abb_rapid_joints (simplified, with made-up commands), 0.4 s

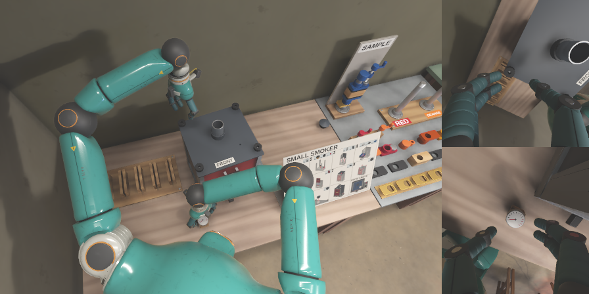R joints 113 17 -95 109 89 -67 140, 281 92 103, 0 -1 -100, 91 -42 0, 62, tips 0 -40 145, 12 39 147, -12 39 146. L joints 130 65 -89 79 -64 102 -74, 518 225 421, -1 2 -100, -44 -90 -1, 46, tips 0 32 146, 12 -31 147, -12 -31 147. Torso joints 452. Base. Camera 36 -58 1109, 48 15 -86, 31 -95 1
T_ROB_R: MoveAbsJ [113.4,16.8,-95.4,109.3,89.2,-67.3,139.9], v10, fine, tool0;
T_ROB_R: g_MoveTo 62.2;
T_ROB_R: Set_thumb [0.0,-40.4,145.4];
T_ROB_R: Set_index [11.5,39.0,146.6];
T_ROB_R: Set_middle [-11.5,38.9,146.5];
T_ROB_L: MoveAbsJ [129.5,64.8,-88.8,79.0,-64.3,102.0,-73.5], v10, fine, tool0;
T_ROB_L: g_MoveTo 46.3;
T_ROB_L: Set_thumb [0.0,32.5,145.7];
T_ROB_L: Set_index [11.5,-30.8,147.0];
T_ROB_L: Set_middle [-11.5,-31.0,146.8];
Set_torso [452.3];
Set_base [0.0,0.0,0.0];

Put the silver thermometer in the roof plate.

T_ROB_R: MoveAbsJ [113.0,16.8,-95.6,109.3,88.5,-66.9,140.7], v10, fine, tool0;
T_ROB_R: g_MoveTo 62.4;
T_ROB_R: Set_thumb [0.0,-40.6,145.4];
T_ROB_R: Set_index [11.5,39.2,146.6];
T_ROB_R: Set_middle [-11.5,38.6,146.4];
T_ROB_L: g_MoveTo 46.2;
T_ROB_L: Set_thumb [0.0,32.7,145.6];
T_ROB_L: Set_index [11.5,-30.1,147.0];
T_ROB_L: Set_middle [-11.5,-30.3,146.7];
Set_base [0.0,-0.1,0.0];
